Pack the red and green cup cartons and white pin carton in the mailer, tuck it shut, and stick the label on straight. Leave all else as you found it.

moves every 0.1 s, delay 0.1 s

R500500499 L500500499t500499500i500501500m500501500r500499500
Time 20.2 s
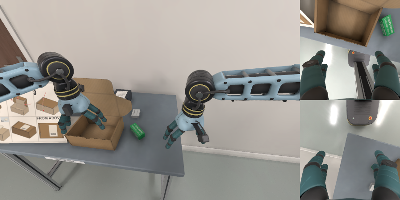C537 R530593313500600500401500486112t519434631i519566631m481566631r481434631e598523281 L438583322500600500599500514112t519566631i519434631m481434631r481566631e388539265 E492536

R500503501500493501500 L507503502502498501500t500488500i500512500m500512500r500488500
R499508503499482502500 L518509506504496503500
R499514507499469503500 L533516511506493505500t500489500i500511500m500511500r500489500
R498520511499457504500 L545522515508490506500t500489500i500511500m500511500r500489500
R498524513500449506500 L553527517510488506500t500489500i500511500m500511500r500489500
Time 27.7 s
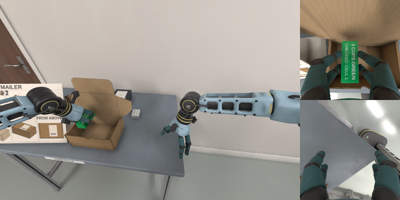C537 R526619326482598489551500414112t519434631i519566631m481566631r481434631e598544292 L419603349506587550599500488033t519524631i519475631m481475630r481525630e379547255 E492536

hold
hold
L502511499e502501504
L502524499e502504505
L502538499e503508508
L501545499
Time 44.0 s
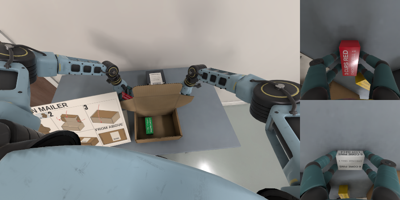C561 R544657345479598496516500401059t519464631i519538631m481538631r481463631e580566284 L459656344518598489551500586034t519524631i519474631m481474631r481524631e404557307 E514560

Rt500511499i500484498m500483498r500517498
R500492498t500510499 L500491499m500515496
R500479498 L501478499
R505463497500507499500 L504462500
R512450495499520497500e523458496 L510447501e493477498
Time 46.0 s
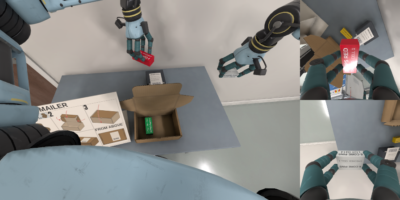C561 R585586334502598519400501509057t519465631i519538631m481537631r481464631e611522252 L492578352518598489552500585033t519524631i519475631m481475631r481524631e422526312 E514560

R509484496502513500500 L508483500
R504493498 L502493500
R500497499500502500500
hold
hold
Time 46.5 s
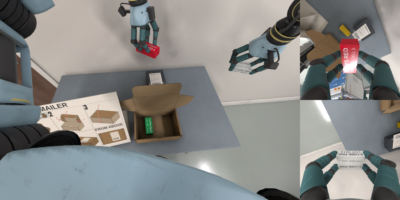C561 R589581333505598520403500525057t519465631i519538631m481537631r481464631e612521250 L495572352518598489552500585033t519524631i519475631m481475631r481524631e424525312 E514560

hold
hold
hold
L498500499
R498499499
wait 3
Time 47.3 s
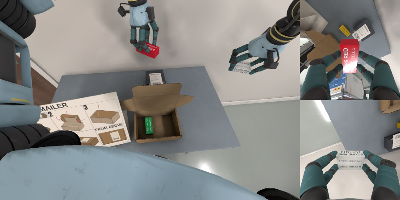C561 R588581333505598520403500525057t519465631i519538631m481537631r481464631e612521250 L495572352518598489552500585033t519524631i519475631m481475631r481524631e424525312 E514560

hold
B498498502
B493492507
B486484514
Lt500491498r500486496 B480475521
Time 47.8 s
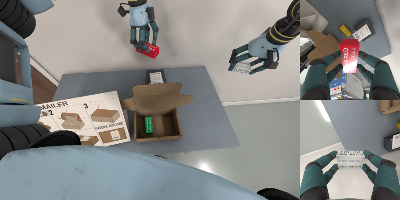C561 R588581332505598520403500525057t519465631i519538631m481537631r481464631e612521248 L495573352518598489552500585033t519524631i519475631m481475631r481524631e424525312 E514560

B473467527
B468461532
B464456536
B461452540
B460450542
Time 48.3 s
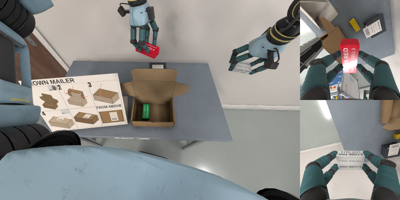C561 R588581333505598520403500525057t519465631i519538631m481537631r481464631e612521250 L495572352518598489552500585033t519524631i519475631m481475631r481524631e424525312 E514560

R501500499 B460449543
B460450542
B462453539
L500499499 B465457536
B469462532
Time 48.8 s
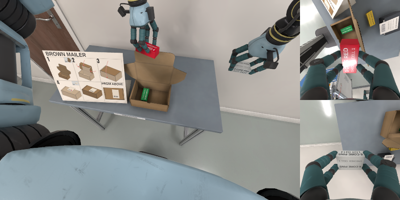C560 R588581334505598520403499525057t519465631i519538631m481537631r481464631e610522252 L495572353518598490552500585033t519524631i519475631m481475631r481524631e423525316 E514560

B474469526
B481477519
B488485512
B495493506
hold
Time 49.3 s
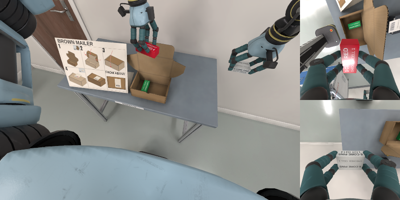C560 R588581334505598520403499525057t519465631i519538631m481537631r481464631e611521251 L495572353517598489552500585033t519524631i519475631m481475631r481524631e424525313 E514560

hold
hold
hold
hold
hold
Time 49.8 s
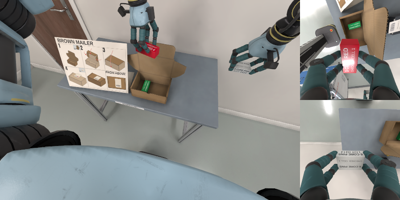C561 R588581333505598520403500525057t519465631i519538631m481537631r481464631e612521250 L495572352518598489552500585033t519524631i519475631m481475631r481524631e424525312 E514560

hold
hold
hold
hold
hold
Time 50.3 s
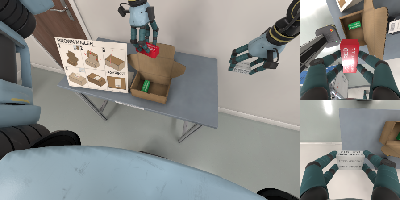C561 R588581333505598520403500525057t519465631i519538631m481537631r481464631e612521250 L495572352518598489552500585033t519524631i519475631m481475631r481524631e424525312 E514560

hold
R499502499 L499502499
R499507499e499508502 L499507499e502509501
R499514499e499516502 L499514499e502516501
R499521499e499523502 L499521499e502523501
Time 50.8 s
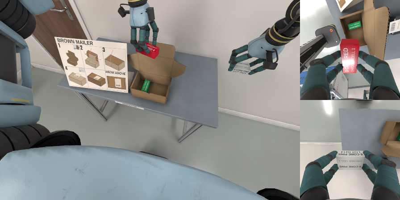C561 R588582333505598520403500525057t519465631i519538631m481537631r481464631e612522250 L495573352518598489552500585033t519524631i519475631m481475631r481524631e424525312 E514560

R500527499e499526502 L500527499e502527501
R500532499e500529502 L500532499e501529501
R500530498e500529502 L499531498e501529501
R499528498e500528502 L499528498e501528501
R499526498e499527502 L499526498e502527501
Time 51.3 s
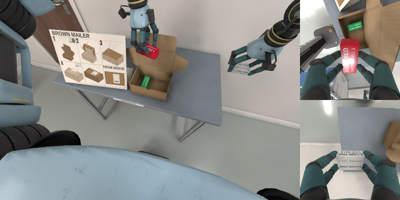C561 R588583333505598520403500525057t519465631i519538631m481537631r481464631e612522250 L495574352518598489552500585033t519524631i519475631m481475631r481524631e424525312 E514560

R499526499e499527502 L499526498e502528501
R499527499e499528502 L499527499e502528501
R499525499e499527502 L499526499e502528501
R499525499e499527502 L500526499e502527501
R499525499e499526502 L500525499e502527501
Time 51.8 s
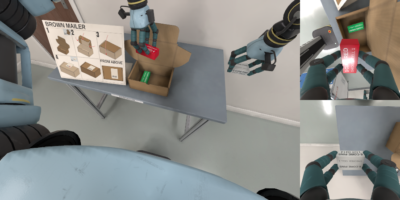C561 R588583333505598520403500525057t519465631i519538631m481537631r481464631e612521250 L495574352518598489552500585033t519524631i519475631m481475631r481524631e424524312 E514560

R500524499e499526502 L500524499e502526501
R500524499e499525502 L499523499e502526501
R500524499e499525502 L499524499e502526501
R499525498e499526502 L499525499e502526500
R499526498e499527502 L499526498e502527500
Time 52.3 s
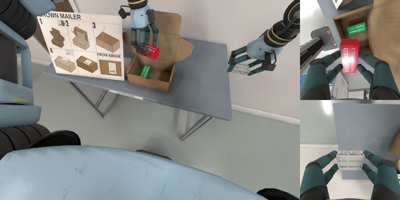C561 R588583333505598520403500525057t519465631i519538631m481537631r481464631e612521250 L495574352518598489552500585033t519524631i519475631m481475631r481524631e424524312 E514560

R499525499e499528501 L499525498e502528500
R500521499e499527501 L499522499r500485495e503527500
R499515499e499521501 L499516499e503521500
R499508499
hold
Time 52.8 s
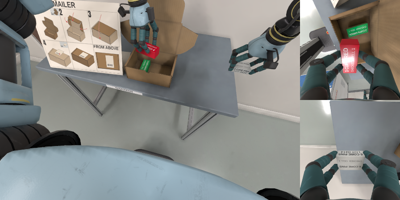C561 R588581333505598520403500525057t519465631i519538631m481537631r481464631e612521250 L495572352518598489552500585033t519524631i519475631m481475631r481524631e424525312 E514560

hold
hold
hold
R504500496500501500500 L508507501500495500500
R507500493 L517515502500490500500
L526524504500484500500
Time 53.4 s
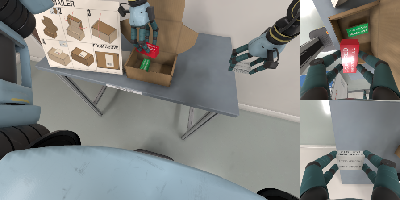C561 R589581332505598520403500526057t519465631i519538631m481537631r481464631e613522249 L497574353518598490548500588033t519524631i519475631m481475631r481524631e426525313 E514560

R504500496500501500500 L530529504500482500500
L526528504500483500500
L518524503501486499500
L510515501501491499500
hold
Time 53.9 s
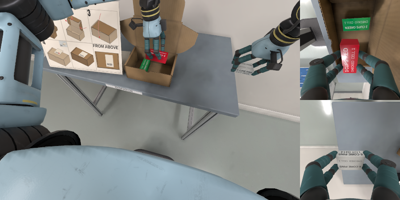C561 R590581332505598520404500527057t519465631i519538631m481537631r481464631e613522248 L506584355519598494529500596033t519524631i519475631m481475631r481524631e432528315 E514560

L501502498
hold
R499499499 L499500499
hold
L499506500
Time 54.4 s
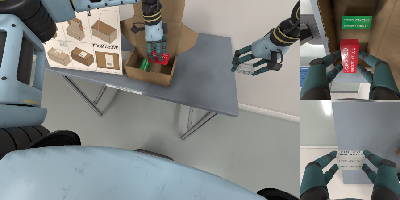C561 R590581332505598520404500527057t519465631i519538631m481537631r481464631e613522248 L507585355520598495527500596033t519524631i519475631m481475631r481524631e432528315 E514560

L500518500
L500532500
L500542500
L500546500
L499544499
